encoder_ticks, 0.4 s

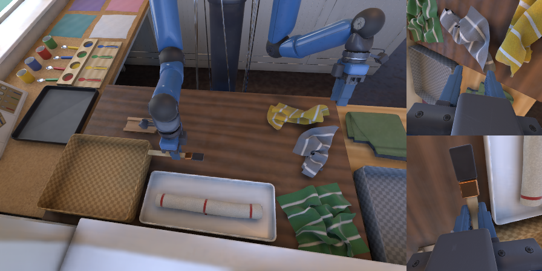R joints -11 26 90 -2 -107 -80, 596 -118 911, 14 0 -99, 99 1 14, 16. L joints 47 -3 138 23 -112 -123, 375 413 985, 50 1 -87, -87 -1 -50, 40. Torso joints 676. Base. Camera 858 51 1540, -47 -12 -87, -13 99 -6
1918,2341,3068,2029,828,1143,16,2581,2019,3623,2307,770,648,40,676,0,0,2048

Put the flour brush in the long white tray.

1892,2514,2751,2042,909,1182,0,2581,2019,3623,2307,769,647,40,676,0,0,2048
